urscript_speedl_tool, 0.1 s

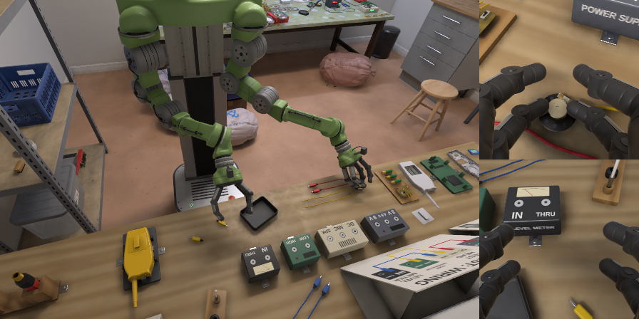R 8 715 435, 23 58 -79, -96 0 -28, 75, tips 18 -46 147, 18 46 147, -18 45 147, -18 -45 147. L 520 804 640, 50 57 -65, -79 0 -62, 22, tips 18 19 146, 18 -19 147, -18 -17 148, -18 15 146. Base. Camera 846, 2 73 68, 100 -3 0

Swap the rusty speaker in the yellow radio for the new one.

speedl(in_tool([0.000, 0.000, 0.000, 0.00, 0.00, 0.00]), a=5) # right
rq_move(102) # right
set_thumb([0.000, 0.000, 0.000]) # right
set_index([0.000, 0.000, 0.000]) # right
set_middle([0.000, 0.000, 0.000]) # right
set_ring([0.000, 0.000, 0.000]) # right
speedl(in_tool([0.037, 0.034, -0.020, 0.00, 0.00, 0.00]), a=5) # left
rq_move(211) # left
set_thumb([0.000, 0.000, 0.000]) # left
set_index([0.000, 0.000, 0.000]) # left
set_middle([0.000, 0.000, 0.000]) # left
set_ring([0.000, 0.000, 0.000]) # left
set_base([0.000, 0.000, 0.00])
